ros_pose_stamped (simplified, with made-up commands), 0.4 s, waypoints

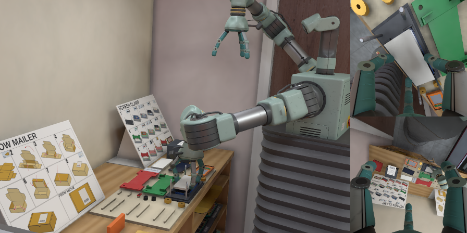R 382 2 512, 0 0 -100, 0 100 0, 142, tips 0 -82 147, 71 41 147, -71 41 147. L 391 293 51, 0 1 -100, 98 22 0, 71, tips 0 45 146, 37 -21 147, -37 -21 147. Base. Camera -282 1517 577, 51 -84 -20, -85 -53 6
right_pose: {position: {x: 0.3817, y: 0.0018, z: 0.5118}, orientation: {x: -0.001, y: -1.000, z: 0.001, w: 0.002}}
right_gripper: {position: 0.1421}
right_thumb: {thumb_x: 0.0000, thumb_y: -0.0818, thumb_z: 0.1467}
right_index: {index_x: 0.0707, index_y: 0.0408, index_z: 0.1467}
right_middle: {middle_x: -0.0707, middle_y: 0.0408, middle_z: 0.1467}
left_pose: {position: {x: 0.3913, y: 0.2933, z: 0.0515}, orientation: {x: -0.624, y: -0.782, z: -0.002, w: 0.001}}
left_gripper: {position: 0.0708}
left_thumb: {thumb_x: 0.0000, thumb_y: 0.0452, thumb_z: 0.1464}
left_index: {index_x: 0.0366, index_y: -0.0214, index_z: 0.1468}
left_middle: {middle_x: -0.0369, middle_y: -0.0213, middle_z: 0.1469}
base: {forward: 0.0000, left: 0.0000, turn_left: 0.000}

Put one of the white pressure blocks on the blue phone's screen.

right_pose: {position: {x: 0.3816, y: 0.0017, z: 0.5125}, orientation: {x: -0.001, y: -1.000, z: 0.000, w: 0.001}}
left_pose: {position: {x: 0.3899, y: 0.2938, z: 0.0448}, orientation: {x: -0.624, y: -0.782, z: 0.000, w: 0.001}}
left_gripper: {position: 0.0557}
left_thumb: {thumb_x: 0.0000, thumb_y: 0.0394, thumb_z: 0.1464}
left_index: {index_x: 0.0354, index_y: -0.0176, index_z: 0.1465}
left_middle: {middle_x: -0.0347, middle_y: -0.0178, middle_z: 0.1463}
base: {forward: -0.0003, left: -0.0001, turn_left: 0.000}
